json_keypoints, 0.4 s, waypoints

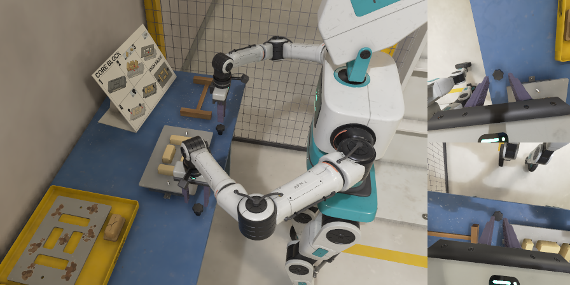R 479 -161 922, 0 0 -100, 0 100 0, 24. L 478 247 907, 0 0 -100, 100 1 0, 56. Base. Camera 267 928 1942, 15 -67 -73, -98 -22 0
{"right": {"points": [478.8, -161.4, 1041.8, 478.7, -183.2, 921.8, 478.7, -139.5, 921.8]}, "left": {"points": [477.5, 247.1, 1026.6, 515.7, 247.2, 906.7, 439.6, 246.6, 906.6]}, "base": [0.0, 0.0, 0.000]}

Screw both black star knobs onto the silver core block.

{"right": {"points": [480.8, -162.8, 1017.5, 475.7, -202.0, 897.5, 485.6, -123.5, 897.6]}, "left": {"points": [475.2, 245.3, 983.3, 513.4, 245.6, 863.4, 437.4, 244.4, 863.3]}, "base": [0.5, 0.0, 0.000]}
